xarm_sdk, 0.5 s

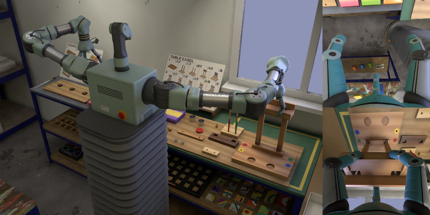R 463 -568 327, 7 -2 -100, 51 86 2, 86, tips 0 -47 146, 39 20 146, -54 31 146. L 243 459 431, 0 0 -100, 48 -88 0, 142, tips 0 82 147, 71 -41 147, -71 -41 147. Base. Camera -944 -886 1131, 71 50 -50, 56 -83 -3
right.set_servo_cartesian([462.8, -568.3, 327.3, 179.1, 4.0, 149.5])
right.set_gripper_position(514)
right.move_thumb(0.0, -46.9, 146.1)
right.move_index(38.9, 20.0, 146.4)
right.move_middle(-53.7, 31.4, 146.2)
left.set_servo_cartesian([242.9, 459.0, 430.9, 179.9, 0.1, 28.5])
left.set_gripper_position(850)
left.move_thumb(0.0, 82.0, 146.6)
left.move_index(71.1, -41.0, 146.5)
left.move_middle(-71.1, -41.0, 146.6)
base.move(0.0, 0.0, 0.0)

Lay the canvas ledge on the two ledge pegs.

right.set_servo_cartesian([462.4, -567.5, 318.1, 179.0, 4.1, 149.5])
right.set_gripper_position(427)
right.move_thumb(0.0, -41.1, 145.4)
right.move_index(26.1, 23.8, 144.5)
right.move_middle(-29.9, 18.0, 144.4)
left.set_servo_cartesian([242.7, 459.0, 430.9, 179.8, 0.1, 28.5])
base.move(0.0, -0.1, 0.0)
